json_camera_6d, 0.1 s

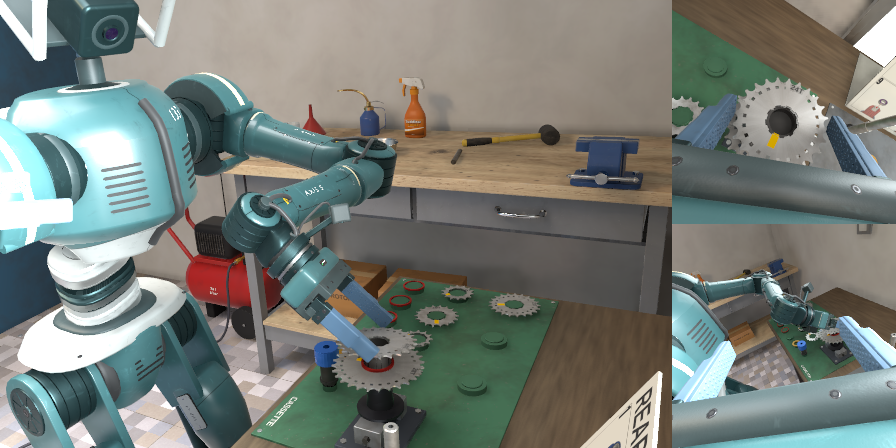R -285 -27 578, 74 -9 67, 67 26 -70, 110. L 49 138 765, 75 66 -4, -24 21 -95, 95. Base. Camera 536, -7 -94 -33
{"right": {"position": [-0.285, -0.027, 0.578], "rotation": [0.108, -0.963, -0.249, 0.666, 0.256, -0.701], "gripper": 0.110}, "left": {"position": [0.049, 0.138, 0.765], "rotation": [0.620, -0.718, -0.315, -0.241, 0.208, -0.948], "gripper": 0.095}, "base": [0.000, 0.000, 0.000]}

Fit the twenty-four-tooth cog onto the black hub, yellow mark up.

{"right": {"position": [-0.285, -0.027, 0.578], "rotation": [0.108, -0.963, -0.249, 0.666, 0.256, -0.701], "gripper": 0.110}, "left": {"position": [0.048, 0.139, 0.763], "rotation": [0.618, -0.714, -0.329, -0.240, 0.227, -0.944], "gripper": 0.086}, "base": [0.000, 0.000, 0.000]}
